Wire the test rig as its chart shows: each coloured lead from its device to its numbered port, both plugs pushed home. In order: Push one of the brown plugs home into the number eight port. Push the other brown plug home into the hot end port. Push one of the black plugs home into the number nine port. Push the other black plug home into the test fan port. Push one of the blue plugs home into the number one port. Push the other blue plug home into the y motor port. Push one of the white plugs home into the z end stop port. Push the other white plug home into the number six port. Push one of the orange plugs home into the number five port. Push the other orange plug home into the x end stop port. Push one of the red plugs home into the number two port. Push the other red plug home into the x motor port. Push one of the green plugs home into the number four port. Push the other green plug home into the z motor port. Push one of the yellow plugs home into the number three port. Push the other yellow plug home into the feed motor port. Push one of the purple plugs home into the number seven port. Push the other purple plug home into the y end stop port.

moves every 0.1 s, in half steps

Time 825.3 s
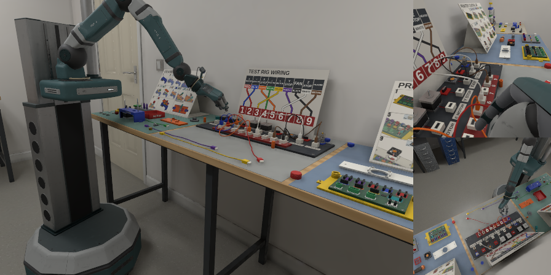C515 R521540530548575546565505424008t515530625i515563625m506543574e420433533

hold
hold
B501500499
B509500495
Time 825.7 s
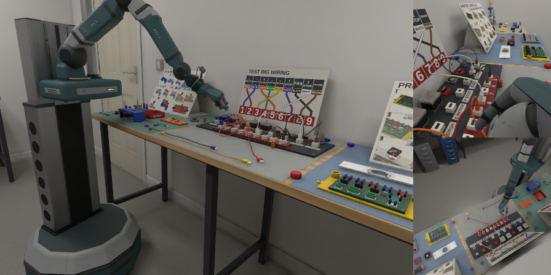C515 R521540530548575545565505424008t515530625i515563625m506543574e420433533

B524500488
B540499479
R506504495 B552499472
R502502496 B559498469
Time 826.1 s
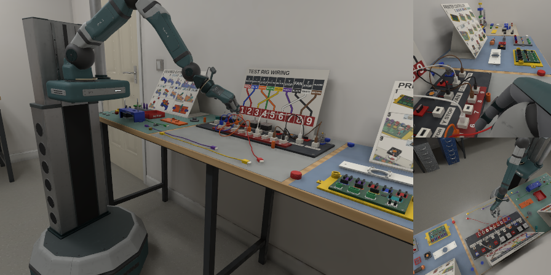C515 R531540513550575543561505421008t515530625i515563625m506543574e430433521

B561498468
B558498469
B550499475
R497498503500500500500 B538499481
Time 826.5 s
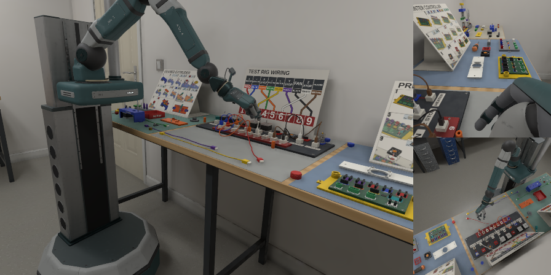C515 R549540481553575538553505415008t515530625i515563625m506543574e447433501

R498498504 B522500488
hold
hold
hold
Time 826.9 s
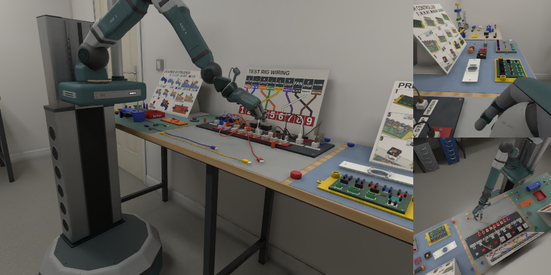C515 R551540478554575538552505415008t515530625i515563625m506543574e451433496

hold
hold
hold
hold
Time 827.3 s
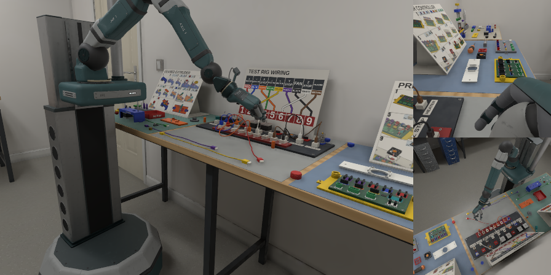C515 R551540477554575537552505415008t515530625i515563625m506543574e451433496

hold
R500498494494494503500t500497500i500503500
R499496490486488505500
R499494484478484509500
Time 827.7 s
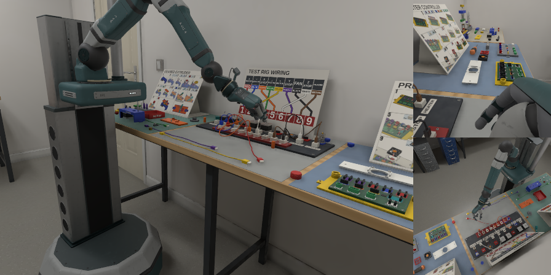C515 R550540476550579535556501417011t515528625i515565625m506544574e451433496

R498494480476482509500
R499494479474480510500
R498496480473478512500
R499494479471476513500
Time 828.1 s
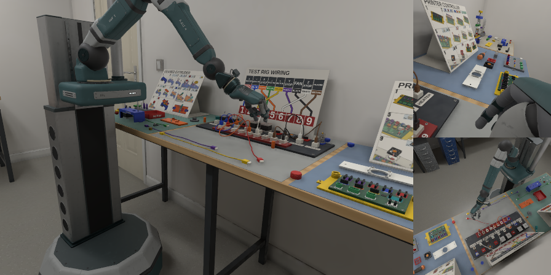C515 R550539472541587527566492426012t515528625i515566625m506544574e450432495

R499494479473476512500
R497494479473478512500
R498496480473478512500
R498494480473476512500
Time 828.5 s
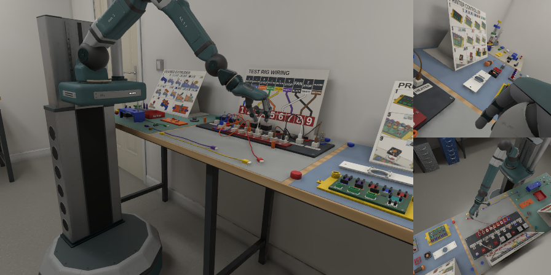C515 R549538466529595513580484442012t515527625i515566625m506544574e450432494

R498496480473476512500
R498494480474478510500
R498496480474478510500
R498496480474476513500
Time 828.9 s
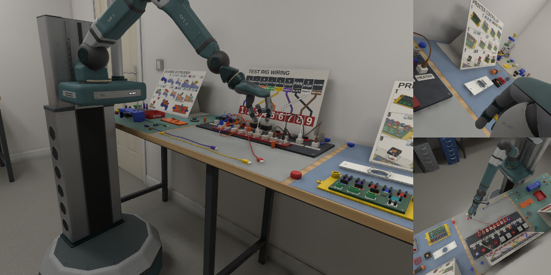C515 R549537462521598499589481460012t515527625i515566625m506544574e449432493

R498496480474476513500
R498496480474476513500
R498498480475476512500
R498498480474476510500
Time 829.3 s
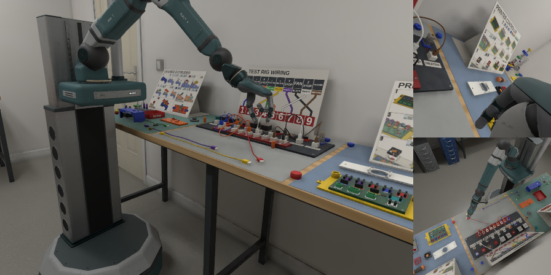C515 R548537457514598484596483479012t515527625i515566625m506544574e449432492

R496500481475476512500
R496504481474476513500
R496512481474476513500
R498526480475474512500
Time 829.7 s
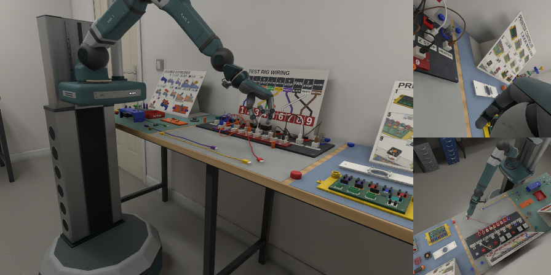C515 R547538453510594468599490499012t515527625i515566625m506544574e450433491

R498538480475476512500
R496556481477478510500
R496568484480480511500
R496566487486484508500
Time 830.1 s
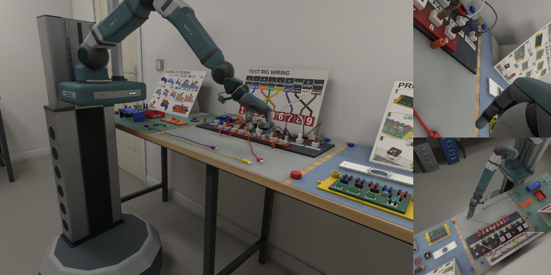C515 R547550449509589455599498516012t515527625i515566625m506544574e454440488

R498552491490490504500
R497530497
R500510500499498501500
hold
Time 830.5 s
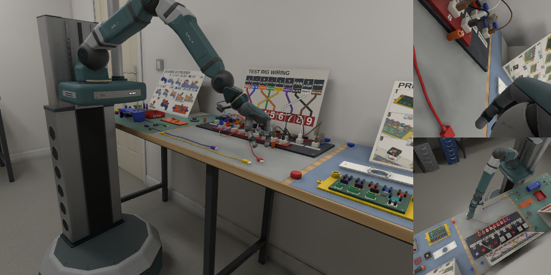C515 R547555448509588452598500519012t515527625i515566625m506544574e457444487

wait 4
R500498500
hold
hold
hold
